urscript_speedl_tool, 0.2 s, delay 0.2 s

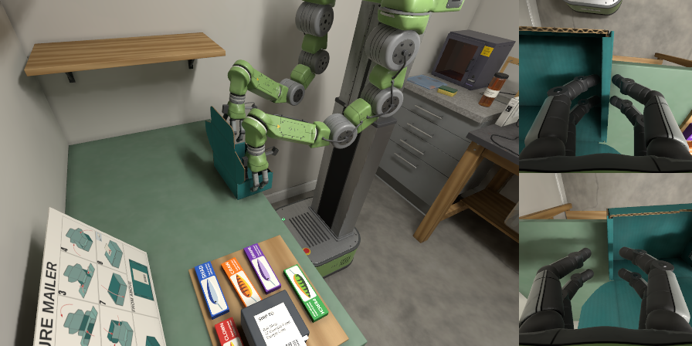R -88 609 971, -15 99 -8, 47 0 -88, 40, tips 18 -28 147, 18 28 147, -18 28 146, -18 -28 146. L 11 682 762, 0 100 0, 50 0 -87, 16, tips 19 16 147, 18 -16 147, -18 -16 147, -18 15 146. Base. Camera 1550, 3 64 77, 100 -4 0

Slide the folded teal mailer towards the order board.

speedl(in_tool([0.000, 0.000, 0.000, 0.00, 0.00, 0.00]), a=5) # right
rq_move(174) # right
set_thumb([0.000, 0.000, 0.000]) # right
set_index([0.000, 0.000, 0.000]) # right
set_middle([0.000, 0.000, 0.000]) # right
set_ring([0.000, 0.000, 0.000]) # right
speedl(in_tool([0.000, 0.000, 0.000, 0.00, 0.00, 0.00]), a=5) # left
rq_move(255) # left
set_thumb([0.000, -0.056, -0.027]) # left
set_index([0.000, 0.080, -0.041]) # left
set_middle([0.000, 0.080, -0.041]) # left
set_ring([0.000, -0.076, -0.042]) # left
set_base([0.000, 0.000, 0.00])
